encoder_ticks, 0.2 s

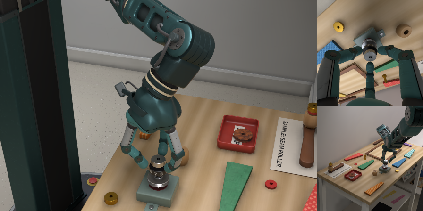R joints 29 39 49 -34 -99 -74, 485 -279 90, 5 5 -100, 73 68 7, 39, tips 0 -28 152, 24 14 152, -24 14 152. Torso joints 835. Base. Camera 853 -910 707, -42 72 -56, 86 51 0
2373,2496,2608,1656,920,1204,39,0,-28,152,24,14,152,-24,14,152,835,0,0,2048

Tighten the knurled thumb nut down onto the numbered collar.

2355,2408,2763,1616,1063,898,39,0,-28,152,24,14,152,-24,14,152,835,0,0,2048
